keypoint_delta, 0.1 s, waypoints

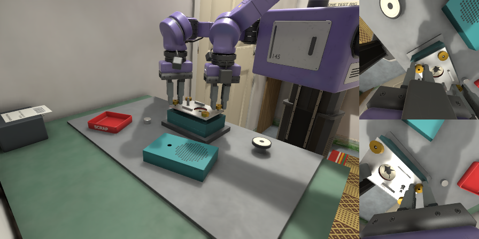R -11 225 638, 0 100 0, -97 0 -25, 21. L 123 225 602, 0 100 0, -100 0 -10, 22. Base. Camera 325, 1 42 91, 100 -2 0

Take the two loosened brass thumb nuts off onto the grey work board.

R495485504492500498509500503 L499485493509500500492500499 B500500500
